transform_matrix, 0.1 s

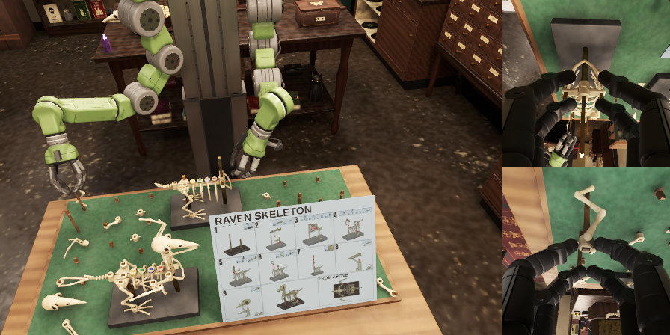R 415 -491 135, 49 6 -87, -17 99 -3, 17, tips 18 -16 146, 18 16 147, -18 8 147, -18 -8 147. L 477 52 192, 0 -46 -89, 100 1 -1, 24, tips 18 20 147, 18 -20 146, -18 -19 146, -18 19 146. Base. Camera 1310 14 979, -73 7 -69, 13 99 -4
right matrix: -0.855 -0.168 0.491 0.415 -0.160 0.985 0.058 -0.491 -0.494 -0.029 -0.869 0.135; gripper: 0.017; thumb: 0.018 -0.016 0.146; index: 0.018 0.016 0.147; middle: -0.018 0.008 0.147; ring: -0.018 -0.008 0.147
left matrix: -0.011 1.000 -0.002 0.477 0.886 0.008 -0.464 0.052 -0.464 -0.007 -0.886 0.192; gripper: 0.024; thumb: 0.018 0.020 0.147; index: 0.018 -0.020 0.146; middle: -0.018 -0.019 0.146; ring: -0.018 0.019 0.146
base: 0.000 0.000 0.000

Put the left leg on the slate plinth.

right matrix: -0.855 -0.168 0.491 0.416 -0.160 0.985 0.058 -0.491 -0.494 -0.029 -0.869 0.135; gripper: 0.003; thumb: 0.018 -0.012 0.145; index: 0.018 0.009 0.144; middle: -0.018 0.001 0.145; ring: -0.018 -0.001 0.145
left middle: -0.018 -0.020 0.146; ring: -0.018 0.020 0.146
